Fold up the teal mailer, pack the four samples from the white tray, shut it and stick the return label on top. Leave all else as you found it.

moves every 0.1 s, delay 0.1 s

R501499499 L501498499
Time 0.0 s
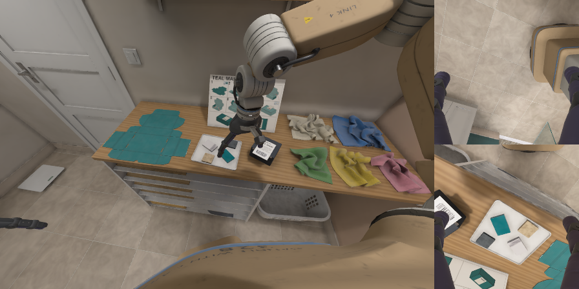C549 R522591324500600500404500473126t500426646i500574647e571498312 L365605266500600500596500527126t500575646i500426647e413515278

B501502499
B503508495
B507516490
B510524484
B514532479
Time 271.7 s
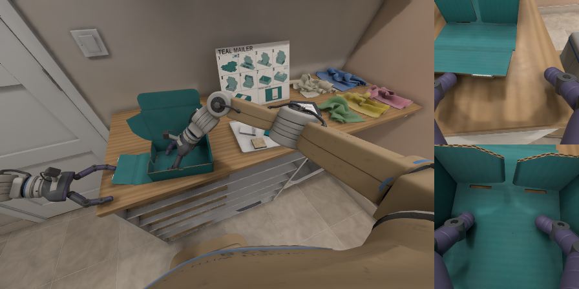C549 R455612327434574484478501597056t500459645i500532645e550557315 L413610304584547528530504405098t500550646i500436643e365546232

Rt500501501i500503502 L521493508510502503500t500497500e500501499
Rt500498501i500509502 L521495508509502503500t500497500i500521504
Rt500497501i500511502 L522496510508503502500t500497500i500520503
Rt500495501i500513502 L522497511506505502500t500497500i500518503
Rt500494501i500514502 L521497511504506502500t500496500i500517502
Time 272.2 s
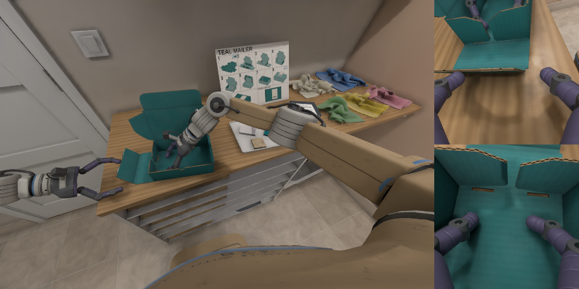C549 R455612327434574484478501597053t500460645i500530645e549557315 L421607309581545538530523407075t500545646i500454646e364548230

Ri500515502 L515490512505506502500t500496500i500506501
Rt500494501 L513489510505507501500t500495500i500503500
Ri500515502 L514490510504508502500t500498500i500513499
L513492510504508502500t500482497i500532493
L513493509504509503500t500499500i500499501
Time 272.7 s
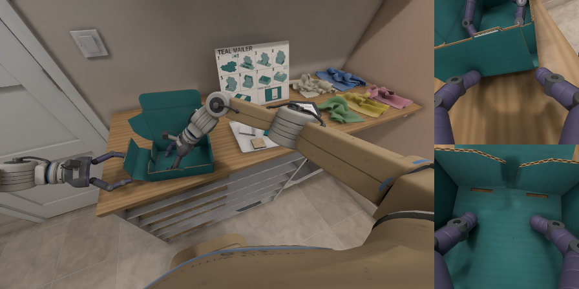C549 R454612327434574485478500597060t500458645i500535645e549557315 L427602315584545532519531407049t500537646i500471645e367547237

L510495508504510503500i500489502
L508496507503510503500i500478503
Rt500494501 L506497506502509503500i500483501
L506498505501508503500i500488501
L505498504500507503500
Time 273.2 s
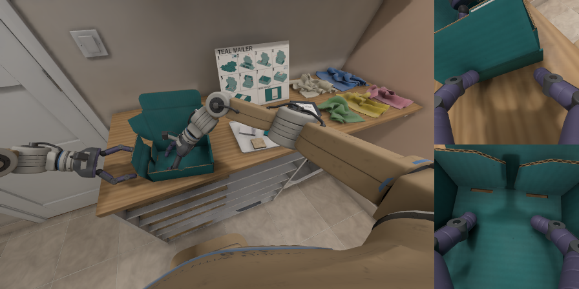C549 R454612327434574485478500597061t500458645i500535645e549557314 L431601318586547520502536407065t500539646i500457647e371544247

L505499503499507503500
L505499503499509504500i500498500
Ri500512501 L506499504499511505500i500501500
L506499505498512506500i500502500
L507500505497513507500i500504500
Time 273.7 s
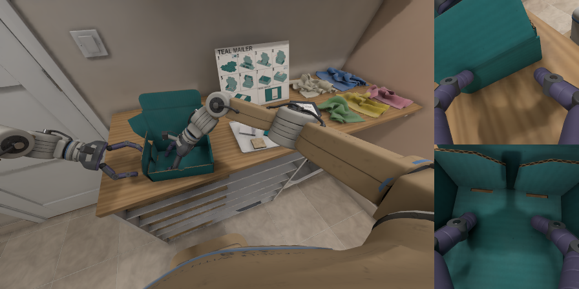C549 R454612327434574485478500597062t500458646i500536645e549557314 L433601320584553505484534407068t500539646i500455647e379539259

L506500504496512507500i500505500
L506499504495509507500i500505500
L504498502497505505500i500504500
hold
L502500498499501501500i500501500
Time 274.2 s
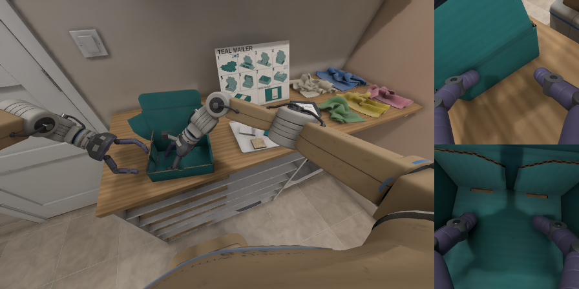C549 R454612327434574484478501597063t500458646i500537645e549557314 L434601321579560492470527409062t500539646i500461646e390534269

hold
hold
R500507498500504502500 L504501496500495496500
R497505497500507505500t500495501i500509502 L506501494501489492500
R492504496499506507500t500497500 L506500493501486492500i500500501
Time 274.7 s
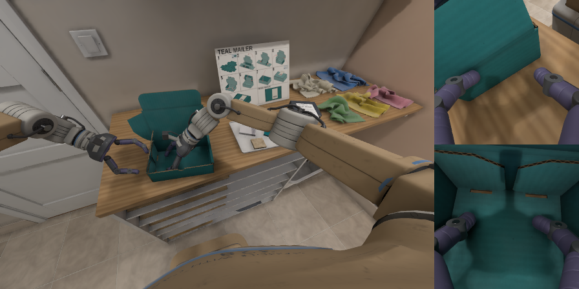C549 R454612326431571487482500598068t500455646i500539645e552560314 L435602321583556498478529407061t500539646i500462646e385537265

R489504496499503508500i500506501 L506498495501487494500
R488505496499501509500t500501500i500505501 L506497496501487495500
R490505496498500510500 L506496497502488495500i500499501
R491505496498500509500i500504501 L506496497503490496500
R492505496499500507500 L505496498503492497500i500497501
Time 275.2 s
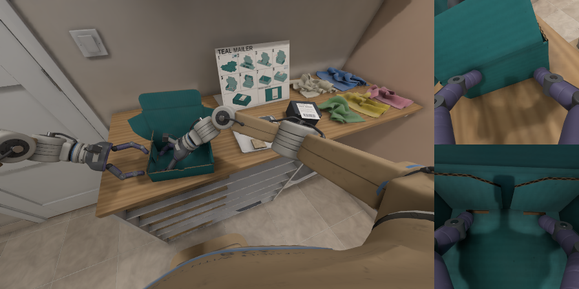C549 R448612326420559487485500599074t500454646i500545646e553567311 L437601320585549518502532405059t500539646i500464647e374545251

R494506497 L505497499503496498500i500496501
R496506497 L505497500503500499500e500499499
R497506497500500500500 L505498500503503500500i500495501
R496507497 L506498501502505501500
L507499501501506502500i500494501
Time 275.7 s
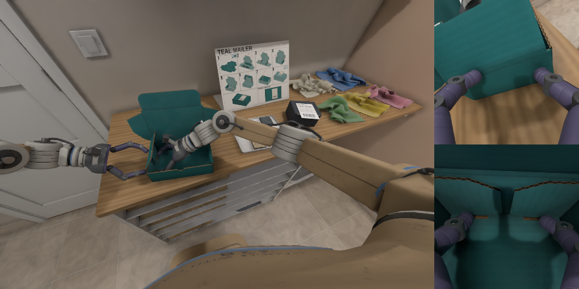C549 R446612326418556487485500599075t500454646i500545646e553568310 L438600320585547522504536407060t500539646i500463646e372545249

L507500501500507502500
L508500501500507502500i500494501
L510501501500507502500i500493501
Rt500502501i500502502 L511502501499507502500
L511503500497507502500i500491503
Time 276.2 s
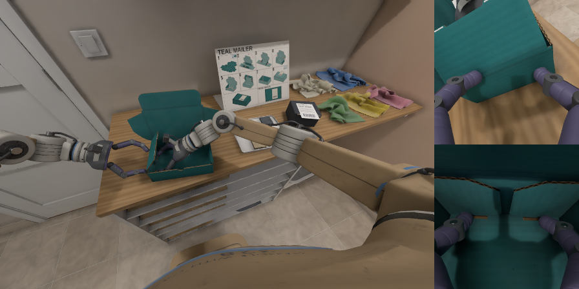C549 R446612326418556487485500599075t500454646i500545646e553568311 L438600321585550516496537407059t500539646i500464644e376543254

L511505499497506502500
L511507499497505502500i500490504
Rt500502501 L511508498497504501500i500489504
Rt500502501 Li500488504
Li500488505
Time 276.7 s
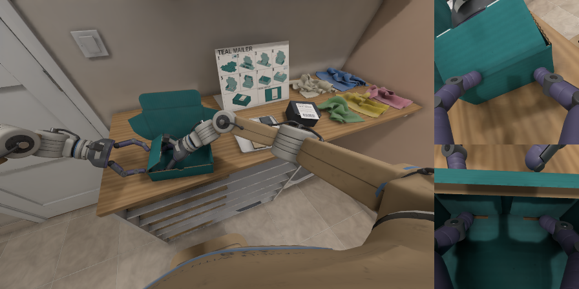C549 R446613327418556487485500599075t500454646i500545646e553568311 L438600322585550513493536407060t500539646i500463644e377542257

Li500488505
Li500487505
hold
L512507499497503501500i500486505
L510506499500501500500i500485505
L509503499503499499500i500484505
R496507496 L509500499505500499500i500483504
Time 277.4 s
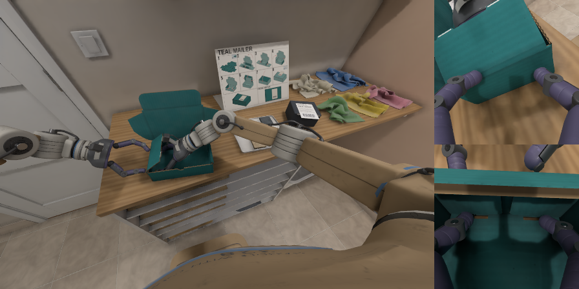C549 R446612327418556487485500599075t500454646i500545646e553568311 L438600322586549517496539408059t500539646i500464647e375544253

L509496501505502500500i500482502
Rt500503501 L510493502504506502500i500482501
Rt500503500 L508494502503509503500
Rt500502500i500502501 L506493502504511504500t500495500i500489498
L507495502503513506500t500479496i500522499
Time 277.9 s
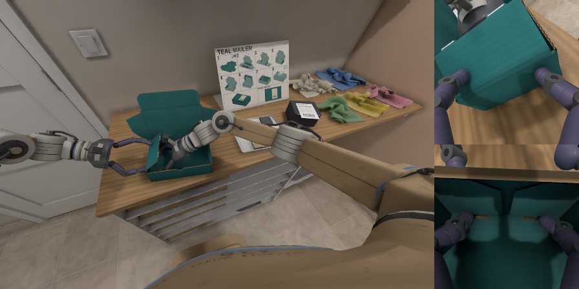C549 R446612326418555487485500599075t500455646i500546647e552568310 L440598322586549516490546412079t500541646i500446649e376542255

L508498503500514508500t500465490i500548491
L509500504497513510500t500463486i500558485
Ri500501501 L509502504495511509500t500473490i500547479
R499506497 L510503503493508507500t500488497i500526488
R500503498 L509507501492505506500t500505504i500504500
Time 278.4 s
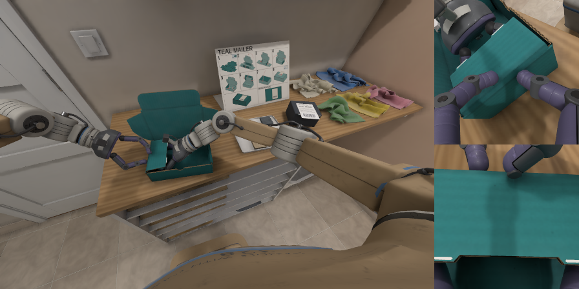C549 R446612326418555487485500599075t500455646i500546647e552568310 L441597323580560496464541416000t500508636i500495636e390532269

R504499499 L508508501494503504500t500499506i500492506
R518494501501500496500e513493507 L507509500496501502500t500495506i500484508
R533488504501500493500e523488512 Lt500498506i500481508
R542481505501500490500t500498499i500499499 Lt500502505i500482507
R543476505502500488500t500497499i500498499 Lt500506505i500484507
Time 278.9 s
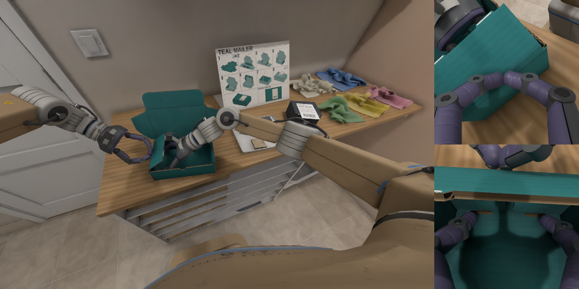C549 R455609327422561488485500599072t500458647i500547648e561564314 L443597323577562488459534415000t500503640i500488640e396531273

R532465504502500489500t500496499 Lt500506504i500485506
R517458502502500491500 Lt500514502i500497505
R496462499501500493500t500499500 Lt500525502i500484506
R481471496500499495500 Lt500528501i500474506
R474490495500499497500 L500507498502497500500i500470505
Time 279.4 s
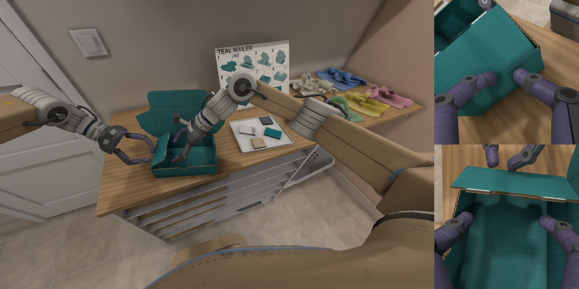C549 R463593328433573490485500599074t500454646i500545647e558550319 L443597323577562489460535415032t500526646i500477644e396531273

R477506495 L499505497505494497500i500477502
R485515496 L498501496505490493500i500488500
R493517497 L497497496503488491500i500494499
R497518497 L497497497502488492500i500497499
R499516498 L497498498501488493500i500500499
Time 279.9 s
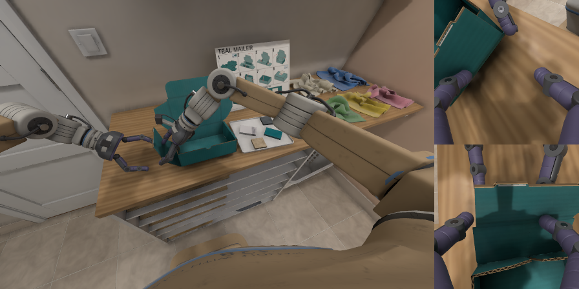C549 R455598327434575490485500599075t500454646i500545647e551551316 L442599323583555504476543413072t500540646i500451647e382539261

R501510499 L498499498501492495500i500502500
Li500506500
Li500509500
hold
R501499499 Li500505500
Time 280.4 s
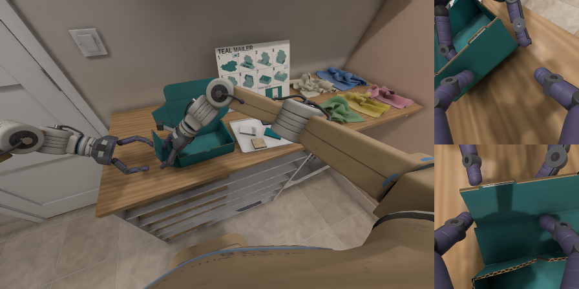C549 R454601326434574490485500599074t500454646i500545647e551553316 L441599323586550512486545412066t500540646i500457647e379542257

hold
R502498500500497500500 L501500499499497500500
R504496501500492500500 L501501500498493499500
R505494502500487500500 L500502500498490498500
R506493503500486500500 L500502499498490497500
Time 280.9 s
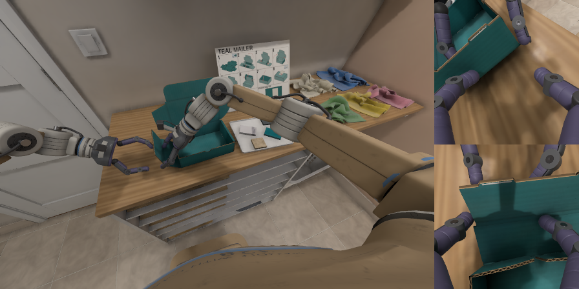C549 R455601327435575485478500597074t500454646i500545647e549550316 L441599323585550516492543410063t500540646i500460647e377545254

R505492505500489500500 L500502499498489497500
R504492507500495500500 L501503500497488497500e493508487
R503491509 L501503500497486497500
R503492509 L500502500497486497500
R501493508 L500503500497487497500
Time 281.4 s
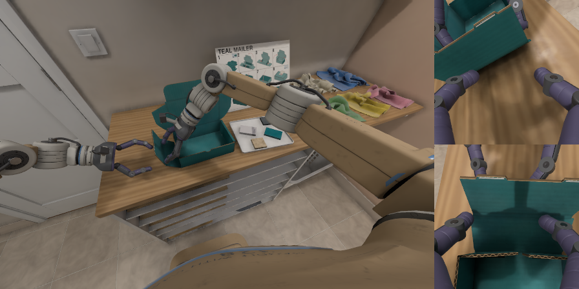C549 R456597331437574477465500594074t500454646i500545647e544542316 L441601324582547532514538409063t500540646i500461647e372550245

R497496506500500500500 L500503500498488497500
R495497505 L500503500498488497500
R495497504 L500502500497488497500
R494497501 L499501500498490498500
R491498497 L497500497499495499500
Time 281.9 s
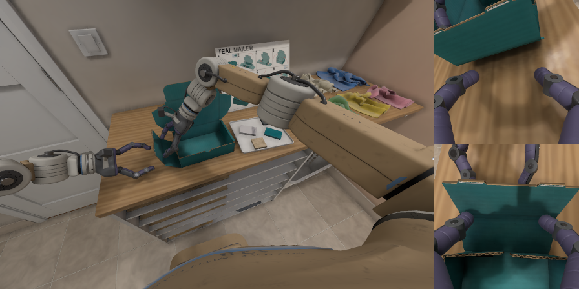C549 R454596335437574476465501594074t500454646i500545647e535537312 L440603325576545547535532412063t500540646i500461647e370554239

R489498493 L494499495
R491498492501501500500 L491499495500501500500
R492498491500502500500 L490499494500502500500
R491499491500502500500 L489498493500503500500
R489499489500502500500 L488498492
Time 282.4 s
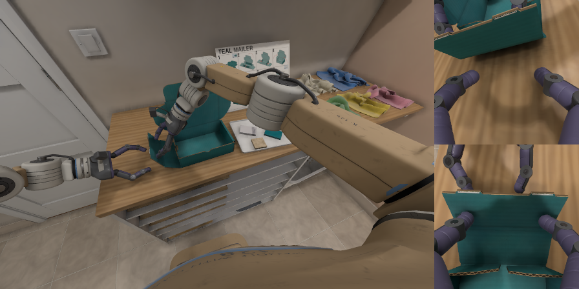C549 R448596333437574477467501594074t500454646i500545647e530536309 L435604323576544547536531412063t500540646i500461647e368553236

R487499488501502501500 L487498491501502500500
R487499488500503501500 L487499491500502500500
R488499488500503500500 L487499492500503500500
R488498488500502500500 L488499493
R488498489500502500500 L489498493500502500500
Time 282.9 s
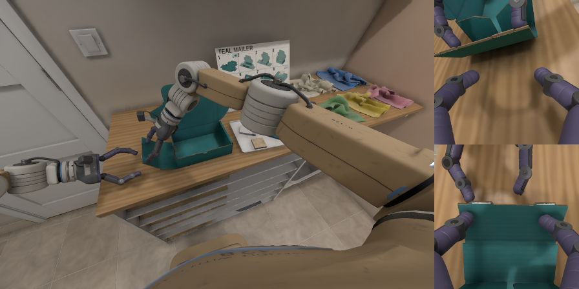C549 R440596328436575480470500596074t500454646i500545647e526537307 L428604319578544544533532411063t500540646i500461647e367551233

R489498490500502501500e492499495 L491498494
R491498491501502501500 L493498495500501500500
R495499493501502500500 L496499497
R496499493 L499499498500501501500
R502496496500501500500 L502499499
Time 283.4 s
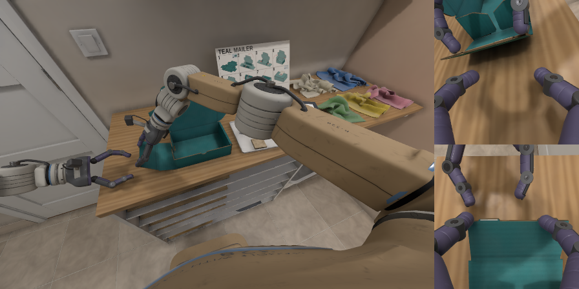C549 R434596324436575482474500596074t500454646i500545647e523538305 L424604317579544543531532410063t500540646i500461647e366551231

R513490500 L504500500500500500500
R525488504 L506502500499499499500
R535489507e537504523 L507502500499498500500
R540492508 L507502500500498500500
R543493509 L505502500
